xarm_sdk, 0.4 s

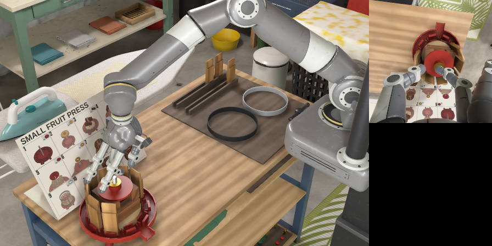R 481 502 236, 1 1 -100, -7 100 1, 22, tips 0 -24 176, 30 125 157, 0 22 178, -30 125 157. Base. Camera -435 1197 1266, 55 -57 -61, -72 -69 0
arm.set_servo_cartesian([481.3, 501.5, 236.5, 179.6, 0.8, -176.0])
arm.set_gripper_position(125)
arm.move_thumb(0.0, -24.1, 175.9)
arm.move_index(30.3, 124.6, 157.1)
arm.move_middle(0.0, 21.6, 178.2)
arm.move_ring(-30.3, 124.7, 157.0)
base.move(0.0, 0.0, 0.0)

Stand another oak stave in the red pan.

arm.set_servo_cartesian([517.6, 391.9, 230.2, 180.8, 0.7, -211.3])
arm.set_gripper_position(127)
arm.move_thumb(0.0, -23.9, 175.8)
arm.move_index(30.3, 124.7, 157.4)
arm.move_middle(0.0, 21.8, 178.1)
arm.move_ring(-30.3, 124.5, 157.8)
